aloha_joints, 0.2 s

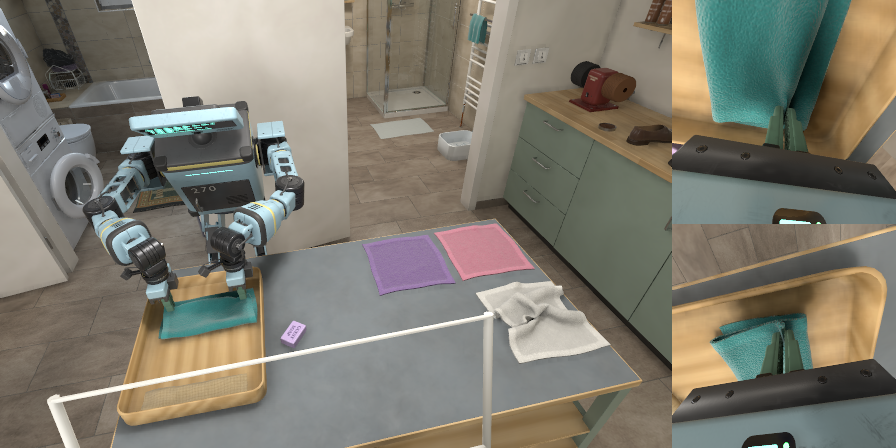R joints 122 13 -86 55 -92 94 -50, 653 -118 39, -1 0 -100, -100 -3 1, 5. L joints 121 10 -84 54 86 -95 -46, 651 96 38, -1 1 -100, -100 -1 1, 5. Torso joints 337. Base. Camera 1517 269 910, -79 12 -60, 18 98 -4
[2.108, 0.181, -1.462, 0.936, 1.496, -1.658, -0.810, 0.04, 2.128, 0.234, -1.506, 0.966, -1.603, 1.633, -0.865, 0.04, 0.337, 0.000, 0.000, 0.000]

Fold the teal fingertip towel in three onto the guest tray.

[2.116, 0.169, -1.454, 0.906, 1.512, -1.687, -0.828, 0.06, 2.139, 0.220, -1.501, 0.934, -1.584, 1.664, -0.881, 0.06, 0.337, 0.000, 0.000, 0.000]
